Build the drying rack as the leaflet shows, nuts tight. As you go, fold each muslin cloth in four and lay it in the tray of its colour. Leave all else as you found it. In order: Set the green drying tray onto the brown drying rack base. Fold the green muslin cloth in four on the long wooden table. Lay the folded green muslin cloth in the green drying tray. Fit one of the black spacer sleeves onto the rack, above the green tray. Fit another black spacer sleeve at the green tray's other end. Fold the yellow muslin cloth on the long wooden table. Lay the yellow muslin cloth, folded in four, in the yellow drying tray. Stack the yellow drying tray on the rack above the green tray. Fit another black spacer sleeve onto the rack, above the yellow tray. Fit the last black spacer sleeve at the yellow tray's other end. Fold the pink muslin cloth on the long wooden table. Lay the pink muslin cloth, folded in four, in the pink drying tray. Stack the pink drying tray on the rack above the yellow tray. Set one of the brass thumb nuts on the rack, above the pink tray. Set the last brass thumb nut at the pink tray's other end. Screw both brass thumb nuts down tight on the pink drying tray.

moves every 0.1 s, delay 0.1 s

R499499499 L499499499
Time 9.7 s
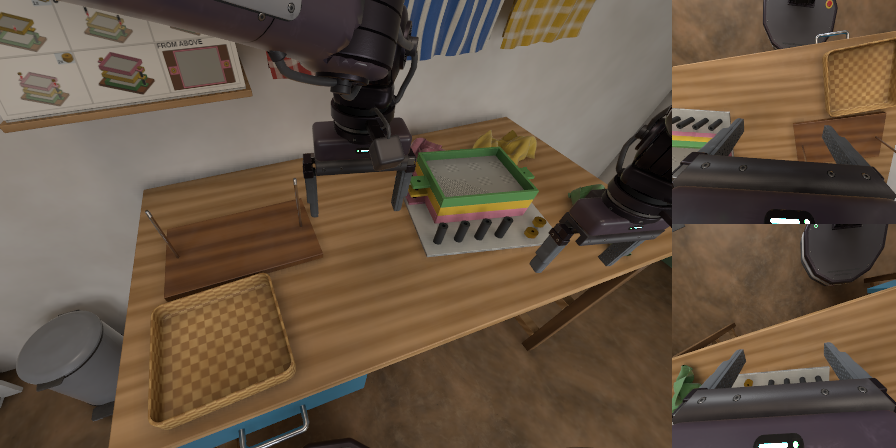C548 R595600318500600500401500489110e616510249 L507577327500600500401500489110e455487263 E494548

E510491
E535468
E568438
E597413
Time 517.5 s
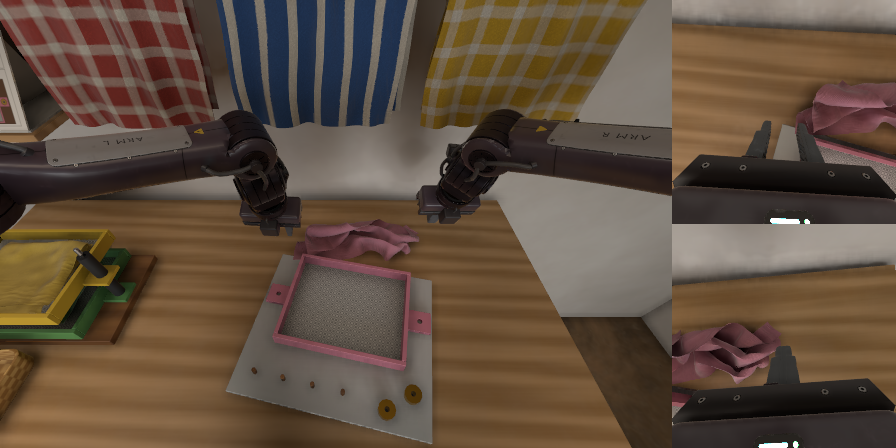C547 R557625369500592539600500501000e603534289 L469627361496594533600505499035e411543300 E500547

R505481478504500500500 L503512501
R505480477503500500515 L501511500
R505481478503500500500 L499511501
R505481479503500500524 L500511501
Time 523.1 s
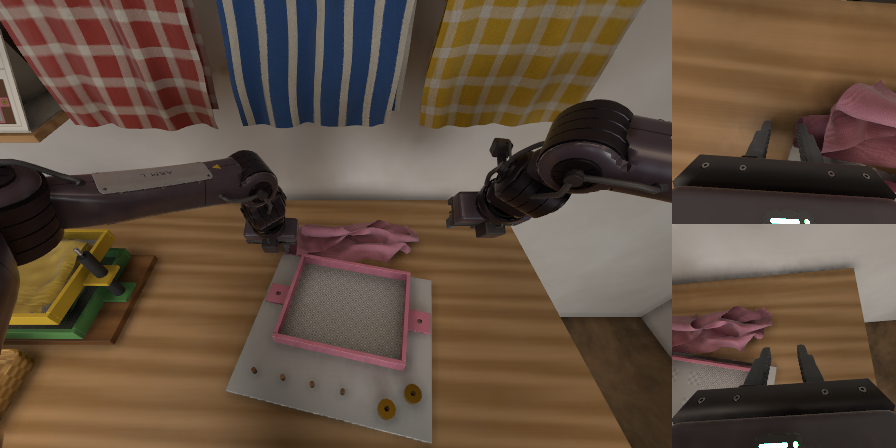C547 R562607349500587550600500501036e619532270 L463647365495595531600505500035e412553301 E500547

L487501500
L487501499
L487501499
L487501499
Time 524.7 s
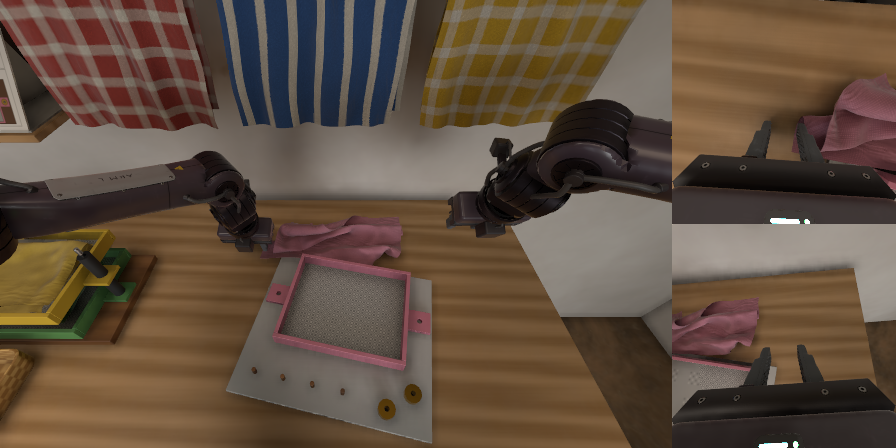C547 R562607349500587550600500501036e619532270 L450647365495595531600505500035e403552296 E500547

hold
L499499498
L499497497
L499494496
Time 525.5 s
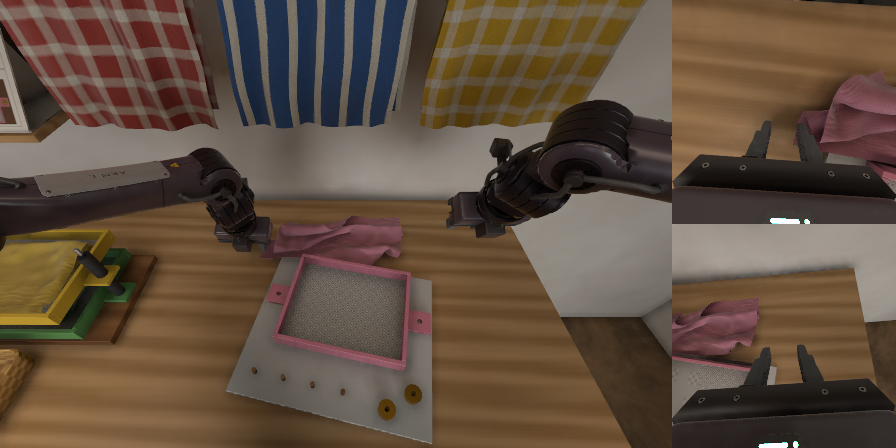C547 R562608349500587550600500501036e619532270 L449644364495595531600505500035e402550295 E500547

L499491495
L499493496
L499495497
L499496498
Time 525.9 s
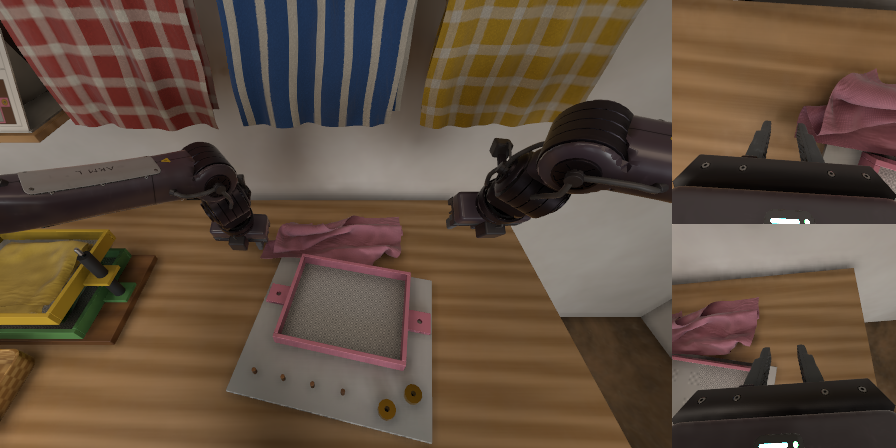C547 R562608349500587550600500500036e619532270 L449640362495595531600505500035e400548294 E500547

L500498498
hold
hold
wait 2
L500502499
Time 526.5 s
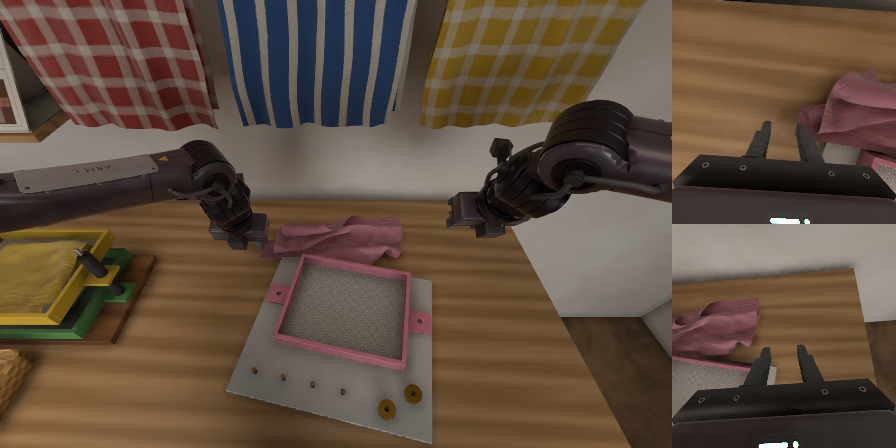C547 R562608349500587550600500501036e619532270 L449639361495595531600505500035e400548294 E500547

L500504499
L501507498
L501508498
L501509498
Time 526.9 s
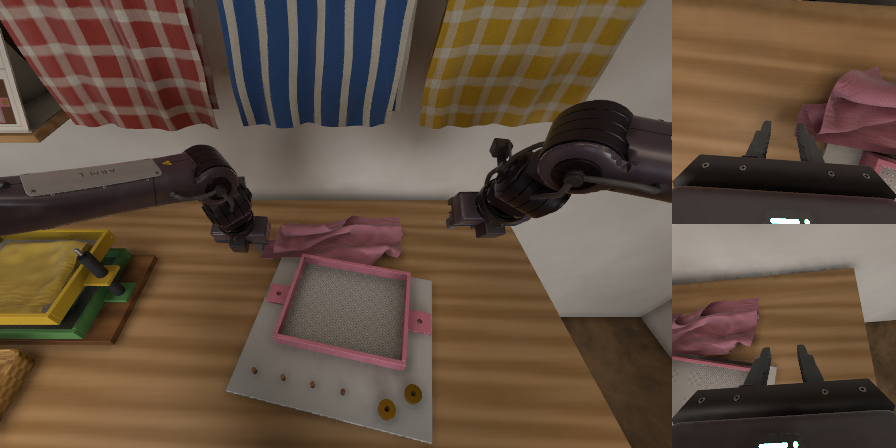C547 R562608349500587550600500501036e619532270 L449642361495595531600505500035e400549294 E500547

L502509498
L501507498
L500504499
L500503499
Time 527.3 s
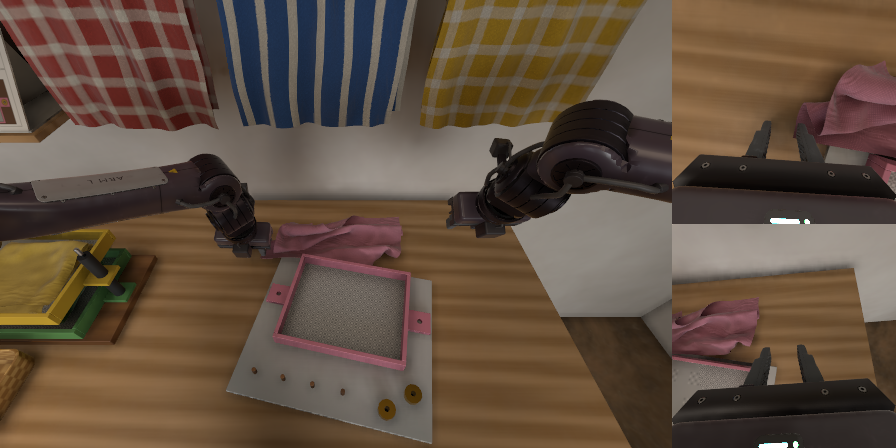C547 R562608349500587550600500501036e619532270 L449646361495595531600505500035e401551294 E500547

L500502499
L500502499
hold
hold
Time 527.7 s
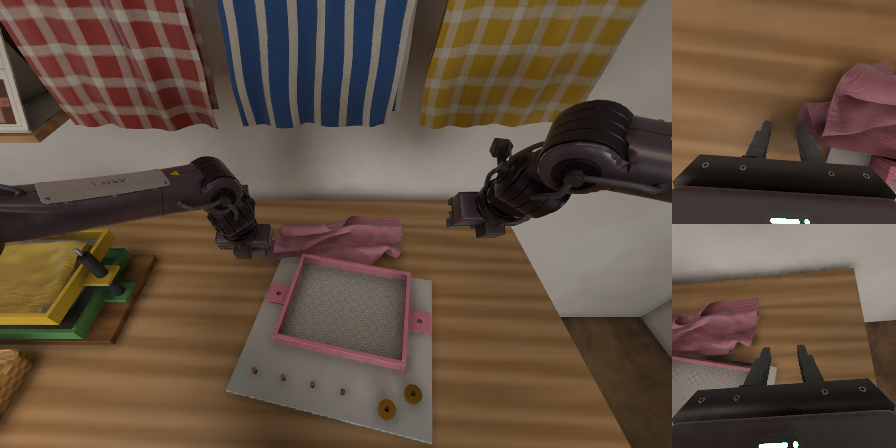C547 R562608349500587550600500501036e619532270 L450647361495595531600505500035e401551295 E500547

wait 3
L498501497
L497501495
L496501492
L494501491
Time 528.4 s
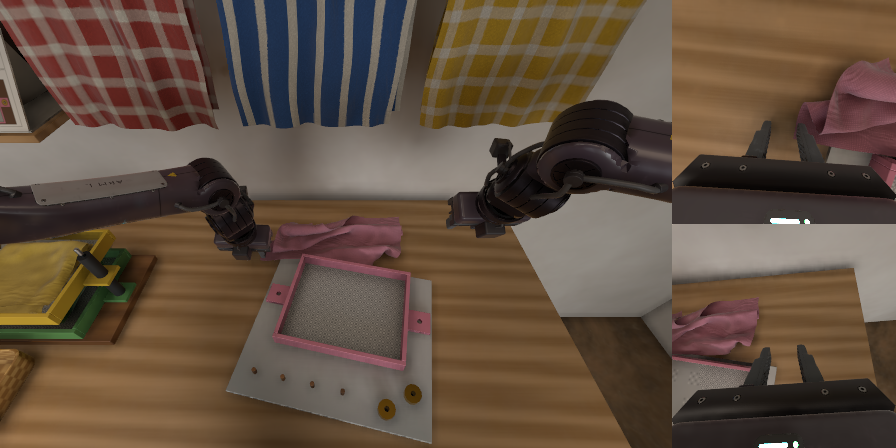C547 R562608349500587550600500501036e619532270 L449647360495595531600505500035e400551294 E500547

L493501490
L493501489
L492501489
L492501489
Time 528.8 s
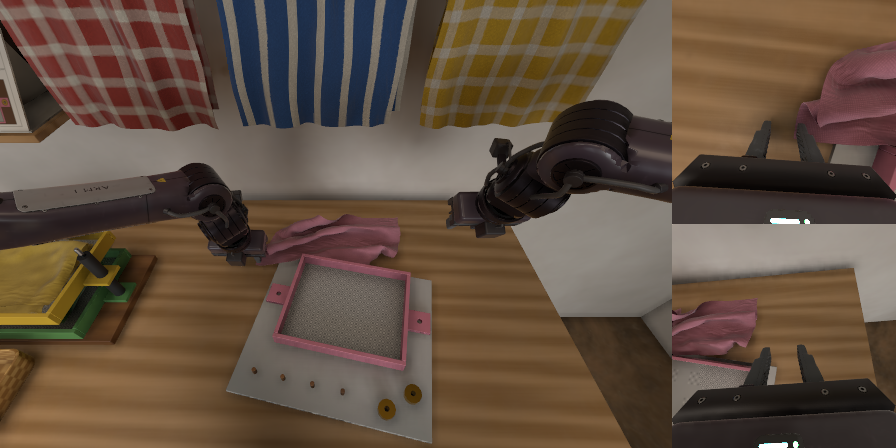C547 R562608349500587550600500501036e619532270 L447647356495595531600505500035e397551292 E500547

L492501489
L493501489
L493501488
L492501488
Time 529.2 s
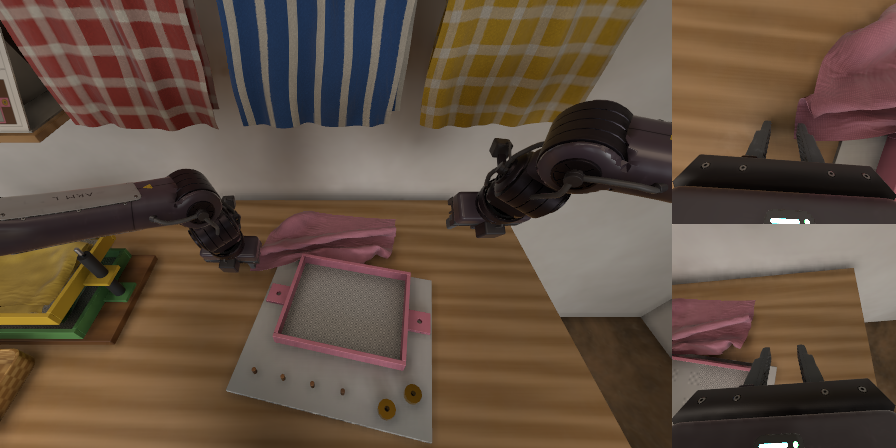C547 R562608349500587550600500501036e619532270 L444647352495595531600505500035e394551289 E500547

L492501489
L493501489
L493501490
L493501491
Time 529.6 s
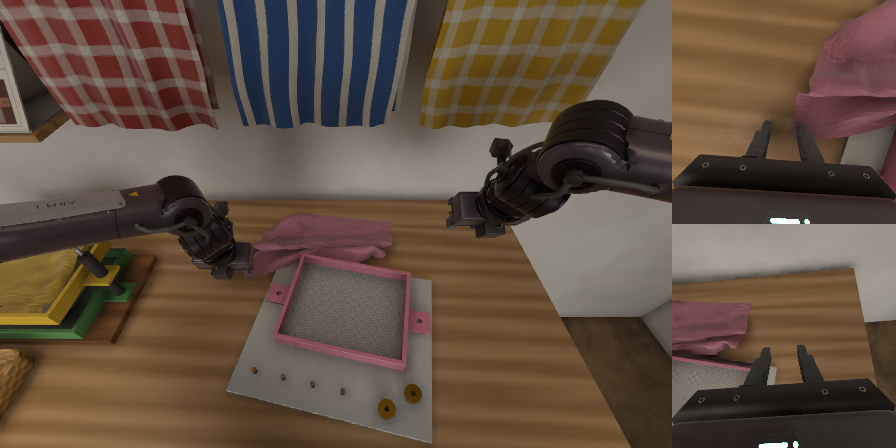C547 R562608349500587550600500501036e619532270 L442647348495595531600505500035e390551286 E500547

L494501492
L496501494
L497501496
hold
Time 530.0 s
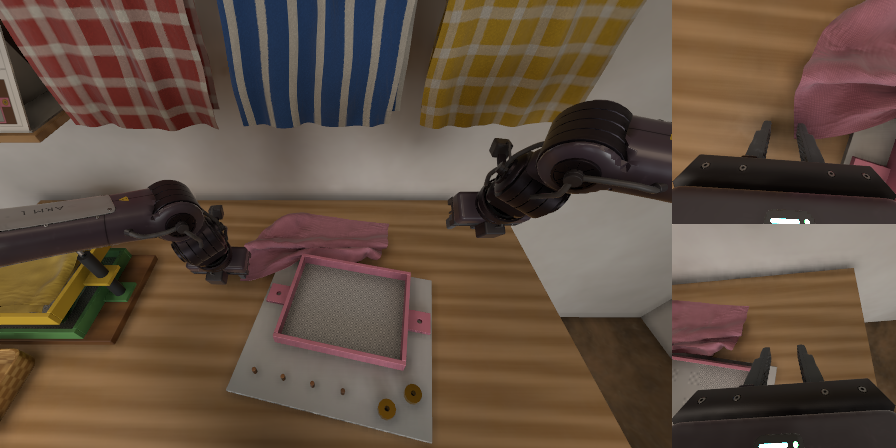C547 R562608350500587550600500501036e619532270 L440647345495595531600505500035e388551283 E500547

hold
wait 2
L498499498499499500500
L498497497498497499500
L498493498497496499500
